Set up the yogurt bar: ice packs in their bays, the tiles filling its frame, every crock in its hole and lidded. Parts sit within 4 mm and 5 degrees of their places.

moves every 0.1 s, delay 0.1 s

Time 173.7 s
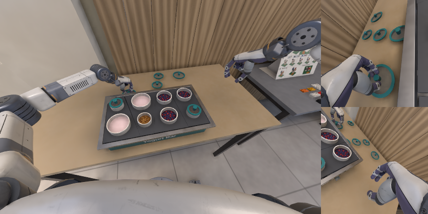C552 R584574352499600500448499585033t515523624i523571625m506571625r490540566l479539559e636543261 L447627383500600500437500422014t515468624i524439625m506439625r490460566l479461559e386569297

Lt502483494i499507497m500507496r500500497
Li499509497r500500497l501500497
Lt501485495i499509497m500508497r500500497
Lr500500497l501499498
L500497500r500500497l500500498
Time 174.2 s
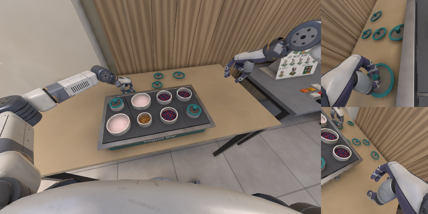C552 R584574352499600500448499585033t515523624i523571625m506571625r490540566l479539559e636543261 L447627383500600500437500422011t515465623i524440624m507440624r490460561l479460555e386569297

L500486500m499507497r500500497l500500498
L501472499
L502458497r500499497l500499498
L505449494
L509446489e495478499
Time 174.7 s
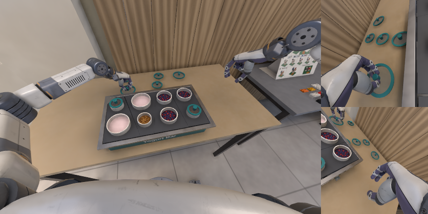C552 R584574352499600500448499585033t515523624i523571625m506571625r490540566l479539559e636543261 L447611382500600500437500422011t515465623i524440625m506440624r490459557l479459552e384564297

L513449483t502484495m500508497r499499499l500499499e496477500
L519455475
L525463468
L529474462i498509497r500498499
L530484459
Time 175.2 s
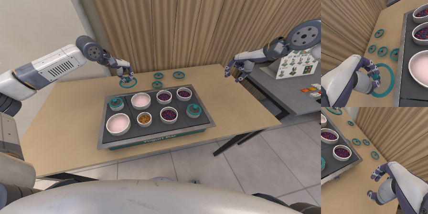C552 R584574352499600500448499585033t515523624i523571625m506571625r490540566l479539559e636543262 L458590368500600500437500422011t515465623i524439625m506440624r490458556l478458551e381555295

L529494461
L527500465
L527504466499500500500
L526506466
L522509471e505500505
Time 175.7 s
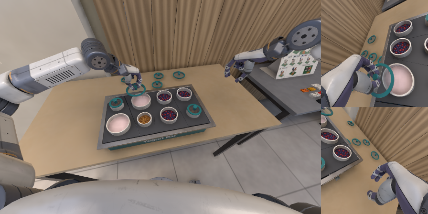C552 R584574352499600500448499585033t515523624i523571625m506571625r490540566l479539559e636543261 L472590349500600500438500422011t515465623i524439625m506440624r490457556l478458551e382555296

L515510480e503500503
L508507490
hold
L500501499
hold
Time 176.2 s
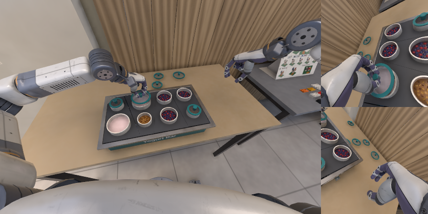C552 R584574352499600500448499585033t515523624i523571625m506571625r490540566l479539559e636543261 L476593344500600500438500422011t515465623i524439625m506440624r490457556l478458551e383555297

L500500500
L499503500
L498507500
L498510499
L499510500t501488496i499507498m500506497
L500508500t500496499i500502499m500502499
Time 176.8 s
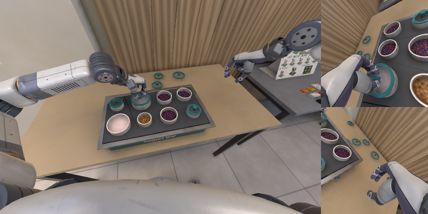C552 R584574352499600500448499585033t515523624i523571625m506571625r490540566l479539559e636543261 L475596344500600500438500422011t515465623i524439625m506440624r490457556l478458551e382556296

L500506500t500501500i500499500m500499500
Lt500503500i500497500m500497500
Lt500504500i500496500m500496500
hold
Lt500503500m500498500r500501502l500501501
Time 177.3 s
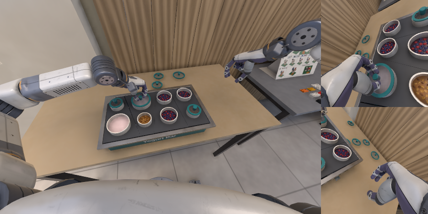C552 R584574352499600500448499585033t515523624i523571625m506571625r490540566l479539559e636543261 L475598344500600500438500422019t515470624i524435625m507436625r490457556l478458551e382558296

Lt500503500m500498500r500502505l500500503
Li499499501r500501503l500501504
L500498500t500504501i499496501m500496501r500502506l501503504
L500488500r500501505l501502504
L500478501t500504501i500496500m500496501r500501505l501501504
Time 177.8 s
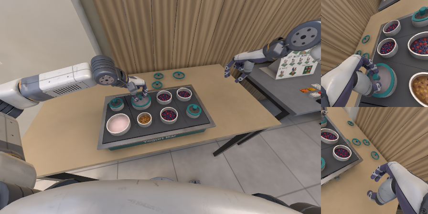C552 R584574352499600500448499585033t515523624i523571625m506571625r490540566l479539559e636543261 L475596344500600500438500422028t515474624i524431626m507431625r490460563l479461557e382557296

L501476505t500503500m500498500r500500502l500500502
L504481511500499500500r500500501l500500501
L508493524500498500500r500500501l500500501
L511503536500497500500
L513513545500497500500e525503522
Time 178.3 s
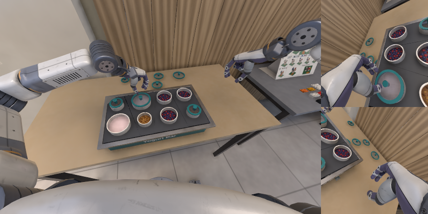C552 R584574352499600500448499585033t515523624i523571625m506571625r490540566l479539559e636543262 L478590353500600500439500420033t515477624i524429626m507430625r490460566l478461560e388555302

L514519548500496500500e527505522
L515523549501496500500e528508521
L515525548501496500500
L514527547501496500500
L514528548501496500500
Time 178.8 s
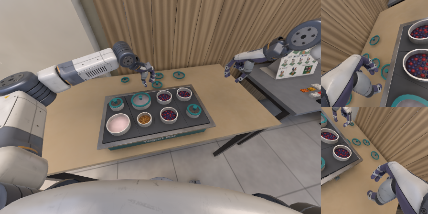C552 R584574352499600500448500585033t515523624i523571625m506571625r490540566l479539559e636543262 L485599375500600499444499417033t515477624i524429626m507430625r490460566l478461560e399557310

L514528548501496500500
L514528548501496500500
L514528546501497500500
L514527544501497500500e545507513
L511522536501497500500e541506510
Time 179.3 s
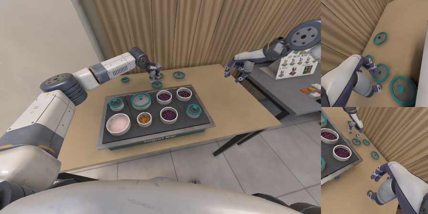C552 R584574352499600500448500585033t515523624i523571625m506571625r490540566l479539559e636543262 L492613399500600499449499414033t515477624i524429626m507430625r490460566l478461560e419564319

L507515525e531506506
L503508513501498500500e517503503
L501503505501499500500
hold
hold
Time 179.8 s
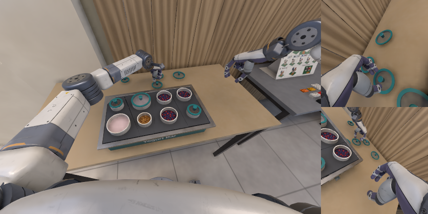C552 R584574352499600500448499585033t515523624i523571625m506571625r490540566l479539559e636543262 L495619408500600500452500412033t515477624i524429626m507430625r490460566l478461560e433566322

L500510500
L500519501t500493500i500507500m500506500
L500521500t501497500i500503500m500501500
L500515501t501491498i499505499m500504499r500500499l501499499
L500509500t500495500i500506500m500505500r499500500l501500500
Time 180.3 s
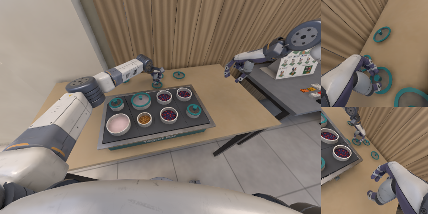C552 R584574352499600500448499585033t515523624i523571625m506571625r490540566l479539559e636543261 L495626408500600500452500412024t515472624i523434625m507433625r490460566l479461560e434570321

Lt500497500i500505500m500505500r500500501
Lt500499501i500505500m500504500r500500501
Lt500497500m500504500
Lt500499500m500501500r500500499
Lt500493498i500504499m500503499r500500498l500499498
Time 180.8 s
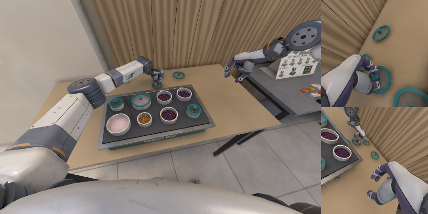C552 R584574352499600500448499585033t515523624i523571625m506571625r490540566l479539559e636543261 L495627408500600500452500412014t515468625i523440626m507439625r490460566l479461560e434570321

L500497500t501489496i499506498m499504498r500500497l500500497
L500486500t501488496i499506498m499505498r500500497l501500497
L501472498i499506497m500505497r500500497l501500497
L502458492t501488496i499508497m500507497r500500497
L503451485r500500497l500500498e480475499
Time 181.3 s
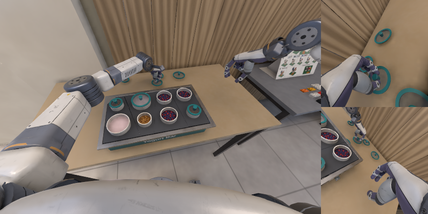C552 R584574352499600500448499585033t515523624i523571625m506571625r490540566l479539559e636543261 L495617406500600500452500412011t515466623i524441625m506440624r490460562l479461555e431566321

L504451475t502487496r500500497l500500498
L506456466500500500500t502485495i498509497m500507497l500499498
L508464458t502483494i498510497m500508497r500499497l500499498
L510471453l500499498
L510479449
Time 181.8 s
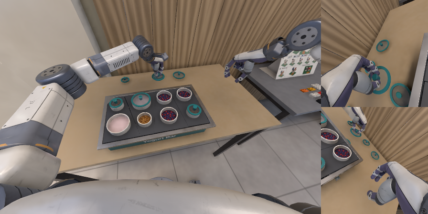C552 R584574352499600500448499585033t515523624i523571625m506571625r490540566l479539559e636543261 L499596389500600501452501412010t515466624i524441625m507440625r490459558l479460552e419556320

L511484447r500499499l500499499e482489494
L511488445
L511492445
L511496447r499499499
L510500451
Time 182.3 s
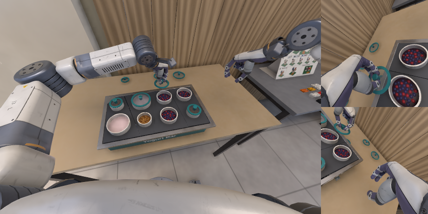C552 R584574352499600500448499585033t515523624i523571625m506571625r490540566l479539559e636543262 L504590361500600501452501412010t515466624i524442625m507440625r490458556l478459551e412553317

L508506463
L505510478
L502509491
hold
L500501500
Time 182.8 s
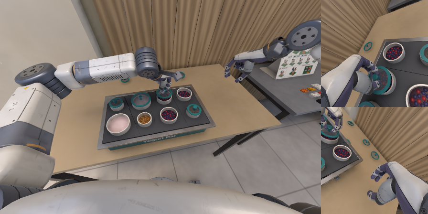C552 R584574352499600500448499585033t515523624i523571625m506571625r490540566l479539559e636543261 L506593350500600500452500412010t515466624i524442625m507440625r490458556l478459551e412554317

hold
hold
L500503500e500497500
L501507499
L500509499
L500510499t502487496i498507497m499506497r500499500
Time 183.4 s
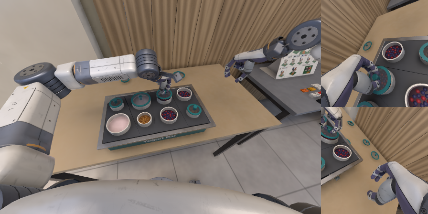C552 R584574352499600500448499585033t515523624i523571625m506571625r490540566l479539559e636543262 L506595350500600500452500412010t515466624i524442625m507440625r490458556l478459551e412554317

L500508500t501496499i499502499m500502499
L500506500t500501500i500499500m500499500r500501500
Lt500503500i500497500m500497500r500501500
L500501500t500505500i500495500m500495500
Lt500506500i500493500m500494500r500500503l500501501
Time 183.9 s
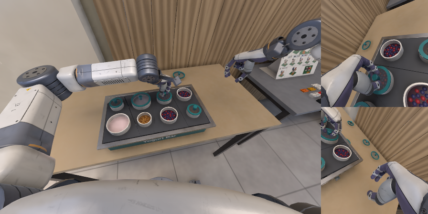C552 R584574352499600500448499585033t515523624i523571625m506571625r490540566l479539559e636543262 L506598350500600500452500412017t515470624i524438625m506437625r490458556l478459551e411556317

Lt500503500i500495500r500501504l501502505
Li500498500r500501507l500501504
Ll500501503
L500498500t500503500i500498500m500498500r500500504l500500502
L500489500
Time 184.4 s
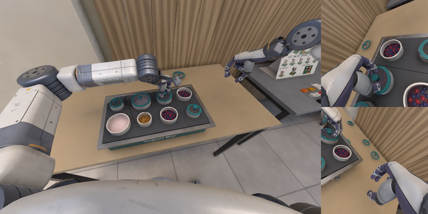C552 R584574352499600500448499585033t515523624i523571625m506571625r490540566l479539559e636543262 L506598350500600500452500412026t515473624i524433625m507432625r490459564l478461556e411556317

L500479501t500504500i500496500m500497500r500500502l501500502
L497477503
L492484507500499500500l500500502
L482494517501497499500
L472502527502496499500l500500501
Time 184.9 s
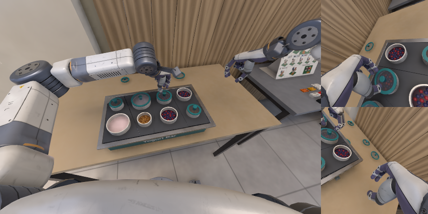C552 R584574352499600500448499585033t515523624i523571625m506571625r490540566l479539559e636543262 L503589353500600501453501412033t515477624i524429625m507430625r490459566l478461559e409552316

L465510533502496499500
L461513536503495499500e477506487
L461515537503495499500e479506487
L461516537503495499500e480507487
L462516537503495498500
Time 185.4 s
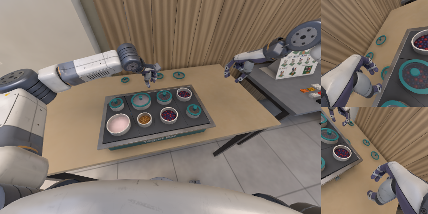C552 R584575352499600500448499585033t515523624i523571625m506571625r490540566l479539559e636543261 L484597372502600505461506408033t515477624i524429625m507429625r490459566l478461559e398557310

L462517536503495499500
L462516537503494499500
L462516537503494499500
L462515537504495499500
L461516537504495499500
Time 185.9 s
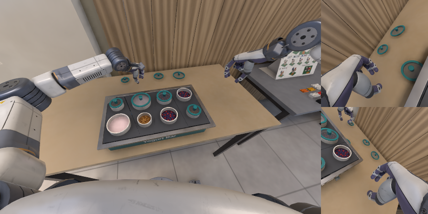C552 R584575352499600500448499585033t515523624i523571625m506571625r490540566l479539559e636543261 L465605391503599511470511405033t515477624i524429625m507429625r490459566l478461559e394561306

L461517536503495499500e499506498
L462517536503495499500e503504502
L462516537504495499500
L463515537504494500500
L462516536503494500500
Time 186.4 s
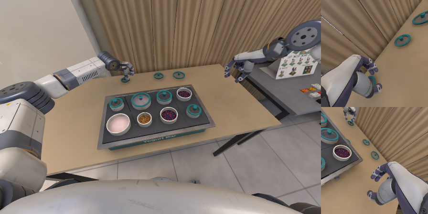C552 R584574352499600500448499585033t515523624i523571625m506571625r490540566l479539559e636543261 L445613410504599516479517404033t515477624i524429625m507429625r490459566l478461559e396564307

L464515534503495500500
L471513528503496500500
L480508520503497500500
L490504510
L496501503
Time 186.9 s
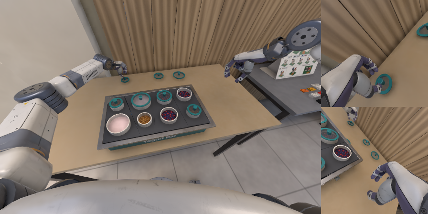C552 R584574352499600500448499585033t515523624i523571625m506571625r490540566l479539559e636543261 L432618423503598520485520403033t515477624i524429625m507429625r490459566l478461559e402567311

L500500500500500500500
hold
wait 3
L500510500
L501519500t500496500i500505500m500505500
L501522500t500490500i500511500m500511500
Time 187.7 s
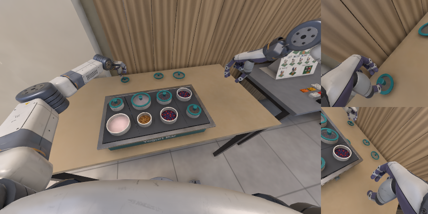C552 R584574352499600500448499585033t515523624i523571625m506571625r490540566l479539559e636543262 L432621423503598520485520403033t515477624i524429625m507430625r490459566l478461559e404570311

L500516501t500490500i500511500m500510500
L499509500t500492500i500505500m500505500
L500502500t500502500m499500500
Lt501496499i499503499m499503499r500500499l501500499
Lt501489496i498507498m500507497r500500497l501500497
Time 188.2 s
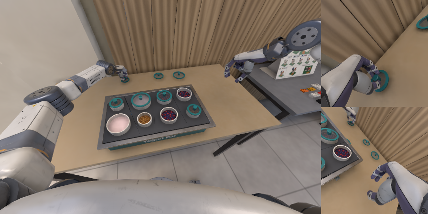C552 R584574352499600500448499585033t515523624i523571625m506571625r490540566l479539559e636543262 L432626423503598520485521403015t515468624i524439625m506438625r490459566l478461559e405572311

Lt502483494i498508497m500509496
Lr500500497l501500497
L500498500t501484495i499509497m499509497r500500497
L500487499l500500498e495491499
L501473497500501499500r500500497l500500498e490485499
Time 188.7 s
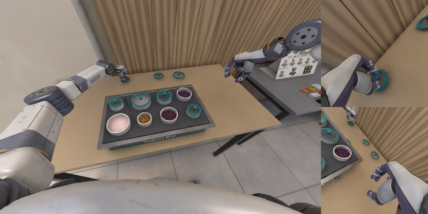C552 R584574352499600500448499585033t515523624i523571625m506571625r490540566l479539559e636543261 L432626423503598520485520403011t516467623i523441625m506441625r490460561l479461555e404570311

L505462488500505499500t501483494l500500498e480482492
L511459478500509500500r500499497l500499498
L515460468500513500500
L518465462500516500500
L520471457500519500500r500499498l500499499
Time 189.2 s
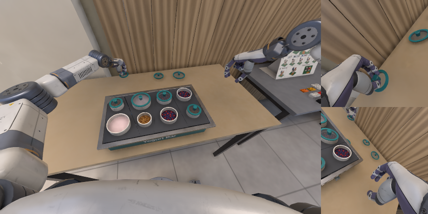C552 R584574352499600500448499585033t515523624i523571625m506571625r490540566l479539559e636543261 L437607413506598520472521406011t516467623i524441625m505441625r490459558l479460552e392563304

L521475454500520500500
L522478453499520500500e478491480
L522482453499520499500t500484494r499499499
L522484454499520499500
L522486455499520500500
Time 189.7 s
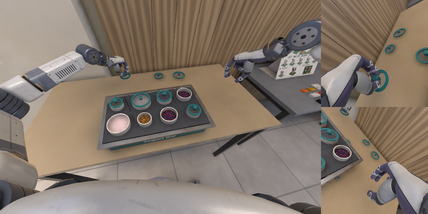C552 R584574352499600500448499585033t515523624i523571625m506571625r490540566l479539559e636543262 L447596390512598517442521421011t515467623i524442625m505441625r490458556l478459551e381559294

L522487454500520500500
L522488454500520499500
L522489454499520499500
L522489454499520500500e493496491
L522490454499520500500e495496493
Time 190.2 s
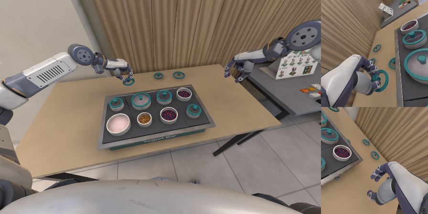C552 R584574352499600500448499585033t515523624i523571625m506571625r490540566l479539559e636543262 L458590369517598513421521443011t515467623i523442625m505441625r490458556l478459551e376559289

L522489454499520500500e496496495
L523490454500520500500
L522491455500520500500
L523491455499520499500
L522494455499519499500
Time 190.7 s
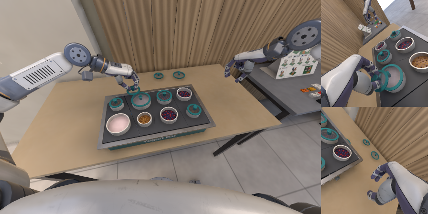C552 R584574352499600500448499585033t515523624i523571625m506571625r490540566l479539559e636543261 L470584342520598506405521477011t515467623i523442625m505441625r490458556l478459551e375558286

L522498455499519500500
L522502456499519500500
L520510460499518500500e504504506
L517517466500515500500
L511521478500510500500
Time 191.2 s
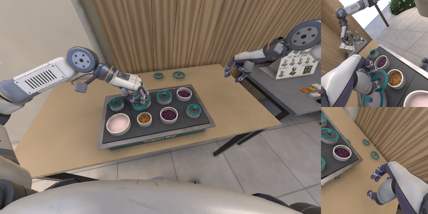C552 R584574352499600500448499585033t515523624i523571625m506571625r490540566l479539559e636543261 L480586320520598499402520508011t515467623i523442625m505441625r490458556l478459551e377560289

L505521488
L501514496
L500506499500501500500
hold
hold
